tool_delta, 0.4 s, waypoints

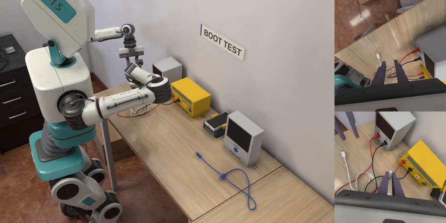R -67 1022 1372, 34 84 42, 92 -22 -32, 12. L -182 1022 1537, 11 91 -41, 97 0 26, 30. Base. Camera 1109, 0 63 77, 100 0 0

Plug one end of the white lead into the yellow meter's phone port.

R478586512487496551488 L500500500 B500500500
